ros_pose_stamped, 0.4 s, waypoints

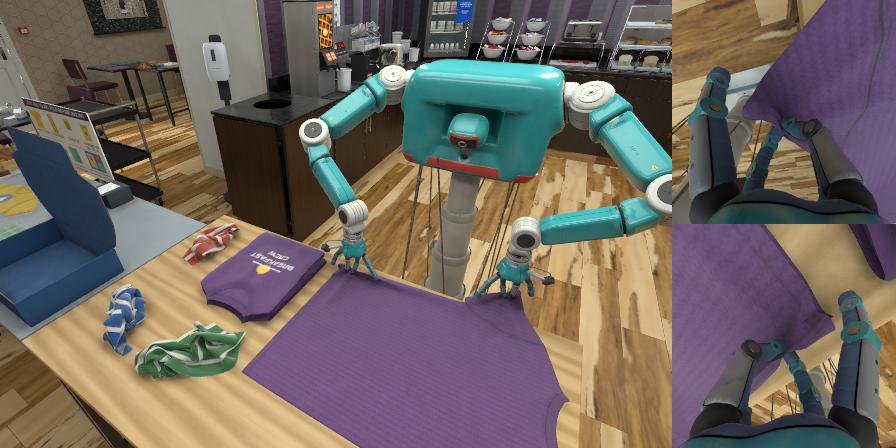R 415 -220 832, 1 1 -100, -100 0 -1, 0, tips 0 -7 123, 75 0 122, 0 7 123, -83 0 119. L 304 221 844, 0 -1 -100, 86 51 0, 0, tips 0 5 124, 75 0 122, 0 -8 123, -76 0 122. Base. Camera 1189 197 1590, -71 -44 -55, -51 86 -2
right_pose: {position: {x: 0.4147, y: -0.2204, z: 0.8324}, orientation: {x: -0.706, y: 0.708, z: 0.002, w: 0.006}}
right_gripper: {position: 0.0005}
right_thumb: {thumb_x: 0.0000, thumb_y: -0.0070, thumb_z: 0.1227}
right_index: {index_x: 0.0754, index_y: 0.0000, index_z: 0.1219}
right_middle: {middle_x: 0.0000, middle_y: 0.0069, middle_z: 0.1233}
right_ring: {ring_x: -0.0829, ring_y: 0.0000, ring_z: 0.1189}
left_pose: {position: {x: 0.3036, y: 0.2205, z: 0.8438}, orientation: {x: 0.494, y: 0.870, z: -0.003, w: 0.002}}
left_gripper: {position: 0.0000}
left_thumb: {thumb_x: 0.0000, thumb_y: 0.0050, thumb_z: 0.1237}
left_index: {index_x: 0.0750, index_y: 0.0000, index_z: 0.1222}
left_middle: {middle_x: 0.0000, middle_y: -0.0079, middle_z: 0.1233}
left_ring: {ring_x: -0.0756, ring_y: 0.0000, ring_z: 0.1219}
base: {forward: 0.0000, left: 0.0000, turn_left: 0.000}

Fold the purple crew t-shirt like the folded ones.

right_pose: {position: {x: 0.3746, y: -0.2200, z: 0.8328}, orientation: {x: -0.706, y: 0.709, z: -0.001, w: 0.002}}
right_gripper: {position: 0.0000}
right_thumb: {thumb_x: 0.0000, thumb_y: 0.0161, thumb_z: 0.1058}
right_index: {index_x: 0.0756, index_y: 0.0000, index_z: 0.1215}
right_middle: {middle_x: 0.0000, middle_y: -0.0254, middle_z: 0.0952}
right_ring: {ring_x: -0.0849, ring_y: 0.0000, ring_z: 0.1172}
left_pose: {position: {x: 0.2625, y: 0.2206, z: 0.8559}, orientation: {x: 0.512, y: 0.859, z: -0.004, w: 0.002}}
left_thumb: {thumb_x: 0.0000, thumb_y: -0.0210, thumb_z: 0.1039}
left_index: {index_x: 0.0749, index_y: 0.0000, index_z: 0.1223}
left_middle: {middle_x: 0.0000, middle_y: 0.0261, middle_z: 0.0945}
left_ring: {ring_x: -0.0753, ring_y: 0.0000, ring_z: 0.1221}
base: {forward: 0.0001, left: 0.0000, turn_left: 0.000}
